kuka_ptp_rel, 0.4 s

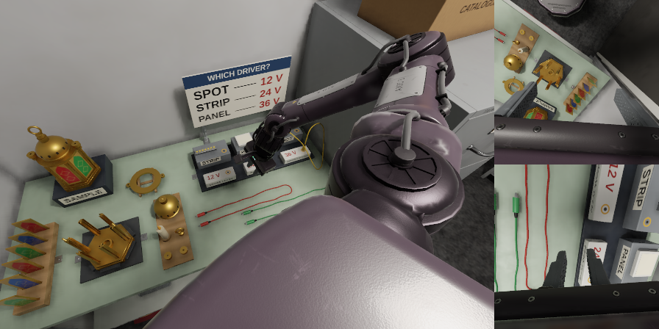R joints 83 84 -125 102 -32 -14 -152, 400 -449 135, 28 -2 -96, 92 -28 28, 28. L joints 148 30 -131 102 -75 46 150, 471 181 537, 0 0 -100, 0 100 0, 110. Torso joints 935. Base. Head -50 53. Camera 103 -59 817, 38 -46 -80, -77 -64 0

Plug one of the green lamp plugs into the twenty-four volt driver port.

R: PTP_REL {A1 -8.94, A2 1.46, A3 -2.76, A4 -4.03, A5 18.28, A6 26.11, A7 8.54}
L: PTP_REL {A1 -0.13, A2 -0.15, A3 -0.07, A4 -0.24, A5 0.03, A6 0.04, A7 -0.11}
